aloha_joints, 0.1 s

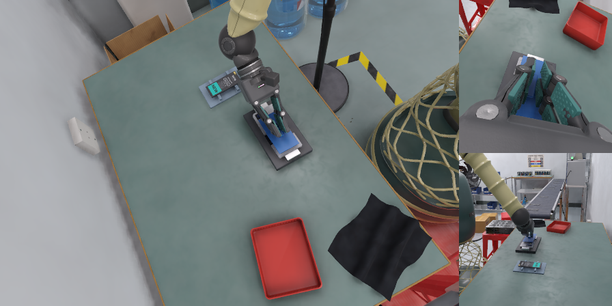R joints 146 21 -5 112 43 -54 44, 669 -223 78, 1 77 -64, 100 -2 0, 12. Torso joints 395. Camera 827 62 770, -2 -39 -92, -87 47 -18
[2.555, 0.363, -0.086, 1.954, 0.751, -0.946, 0.762, 0.11, 0.395]

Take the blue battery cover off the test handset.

[2.551, 0.345, -0.080, 1.899, 0.746, -0.985, 0.803, 0.00, 0.394]
